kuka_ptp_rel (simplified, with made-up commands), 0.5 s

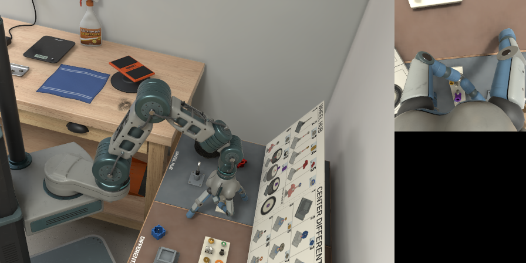R joints 47 -17 17 113 0 50 -115, 481 -297 19, 0 0 -100, 7 100 0, 7, tips 0 -13 127, 107 0 151, 0 13 128, -107 0 151. Torso joints 536. Base. Camera -200 -1043 1143, 46 63 -63, 86 -50 12

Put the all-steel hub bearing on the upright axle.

PTP_REL {A1 -0.39, A2 0.58, A3 -2.73, A4 -1.65, A5 -0.03, A6 4.41, A7 1.85}
GRIP(0.0)
SET_index({index_x -6.2, index_y 0.0, index_z 3.8})
SET_ring({ring_x 7.3, ring_y 0.0, ring_z 3.9})
